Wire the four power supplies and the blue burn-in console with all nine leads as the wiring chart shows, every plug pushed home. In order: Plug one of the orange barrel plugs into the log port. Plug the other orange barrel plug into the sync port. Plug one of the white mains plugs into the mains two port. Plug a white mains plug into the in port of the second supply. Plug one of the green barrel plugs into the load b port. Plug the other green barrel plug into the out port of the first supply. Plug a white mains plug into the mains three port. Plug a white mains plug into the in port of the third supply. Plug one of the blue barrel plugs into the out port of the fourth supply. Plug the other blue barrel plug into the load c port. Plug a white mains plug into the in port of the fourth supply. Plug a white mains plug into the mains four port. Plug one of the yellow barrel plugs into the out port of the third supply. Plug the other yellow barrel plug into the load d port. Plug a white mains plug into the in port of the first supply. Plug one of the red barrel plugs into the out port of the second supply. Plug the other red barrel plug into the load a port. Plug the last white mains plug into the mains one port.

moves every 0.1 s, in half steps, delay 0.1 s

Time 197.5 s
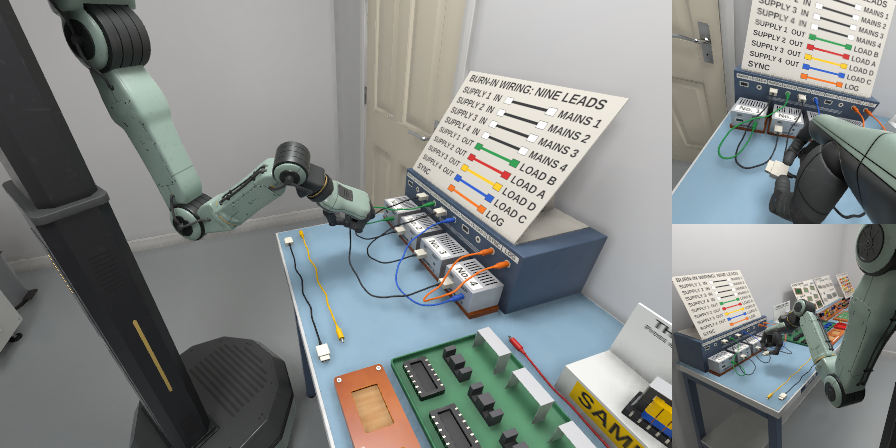C532 R506612428498593536600503498007t523537628i524574631m508554576r486552568e408603429

R547484478499536498500
R550486475499536498500
R550486475499536498500
R549486477499536498500
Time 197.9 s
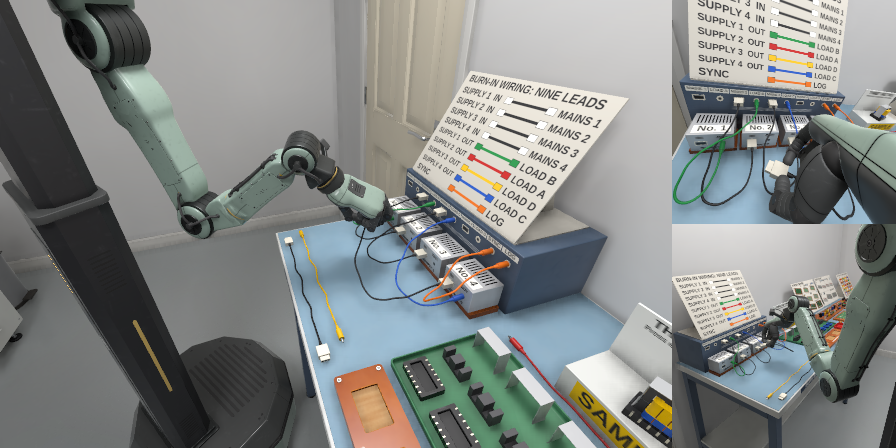C532 R517609422508594534595503470007t523537628i524574631m508554576r486552568e413602429

R549486477499536498500
R549486477499536498500
R549486477499534498500
R549486477497536500500
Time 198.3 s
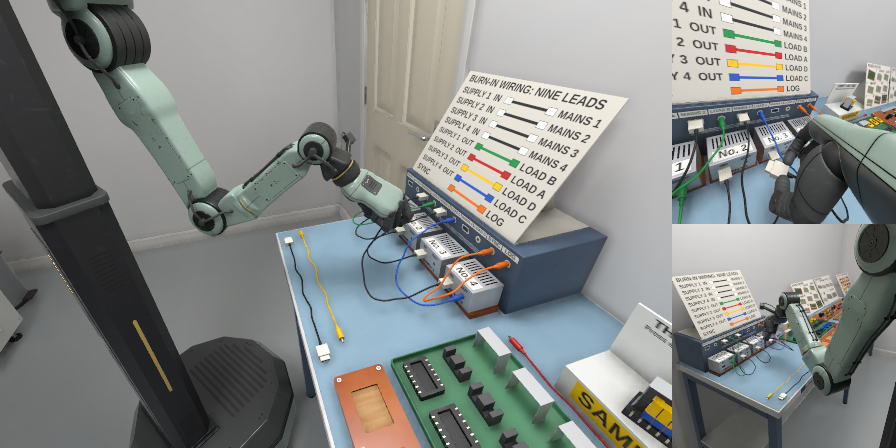C532 R529605417518593531583502445007t523537628i524574631m508554576r486552568e421600429

R550486478497536500500
R550488478499536498500
R551492480499536498500
R551496483497536500500
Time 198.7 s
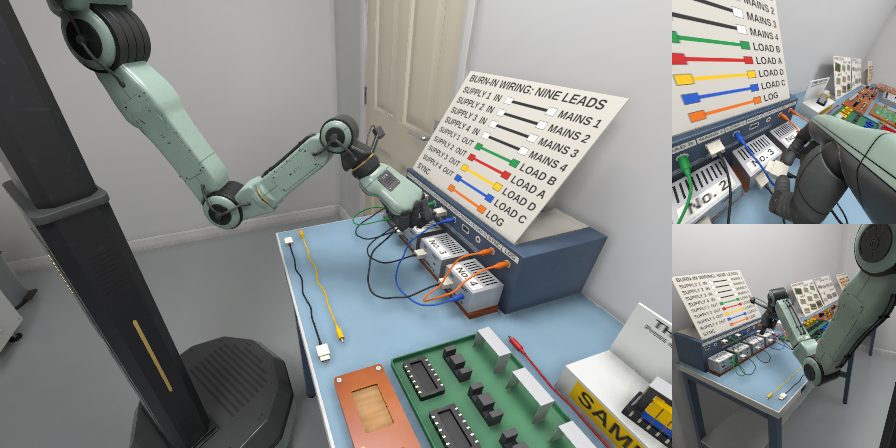C532 R541602411526594524565502424007t523537628i524574631m508554576r486552568e431595430

R553502488497534500500
R553510494499534498500
R551520498499532498500
R550526500497526500500
